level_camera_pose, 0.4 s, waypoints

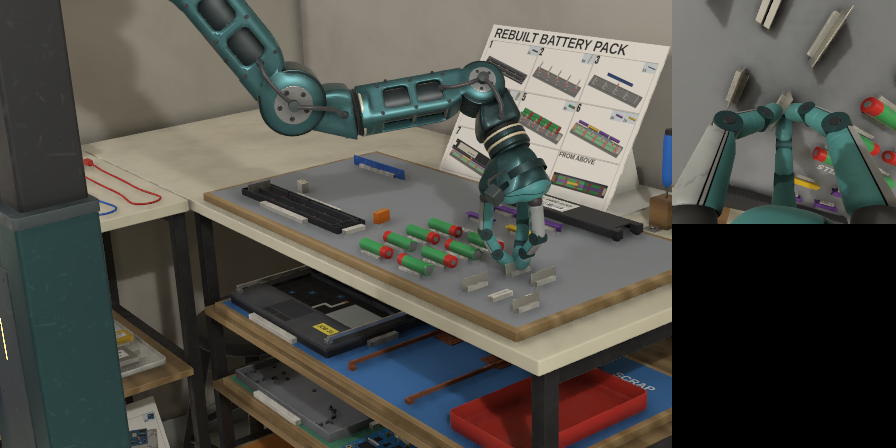R 219 556 1459, 0 100 1, -56 -1 83, 4, tips 0 -11 153, 9 5 153, -9 5 153. Base. Camera 594, -2 32 95, 100 6 0
R555639615500600501444499583004t500500500i500500500m500500500 B500500500

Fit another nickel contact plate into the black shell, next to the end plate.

R556632619499600505455495589000t500504498i494497497m506496496
